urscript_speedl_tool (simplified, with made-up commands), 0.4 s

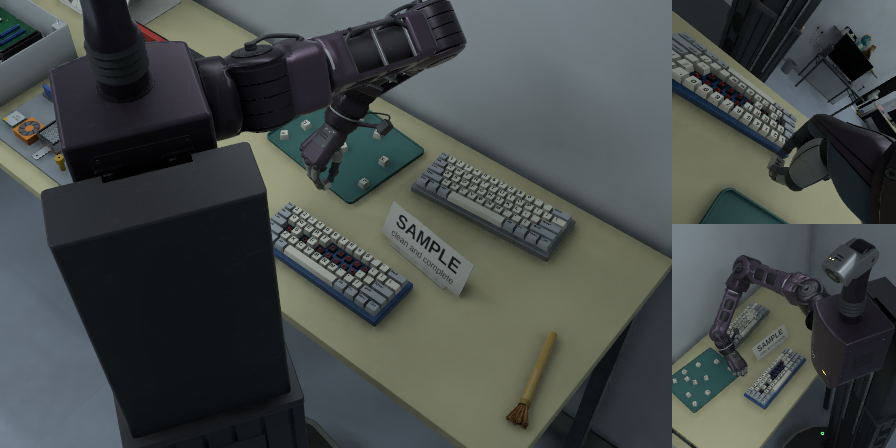R -50 1188 1107, 0 100 1, -78 1 -63, 5, tips 13 27 104, 13 50 105, 6 38 54, -8 34 49, -18 34 45. Base. Camera 1260, -2 76 65, 100 2 0

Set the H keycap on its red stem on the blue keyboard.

speedl(in_tool([0.098, 0.090, 0.000, 0.00, -0.01, -1.66]), a=5)
rq_move(255)
set_thumb([0.000, 0.000, 0.000])
set_index([0.000, 0.000, 0.000])
set_middle([0.000, 0.000, 0.000])
set_ring([0.000, 0.000, 0.000])
set_little([0.000, 0.000, 0.000])
set_base([0.000, 0.000, 0.000])
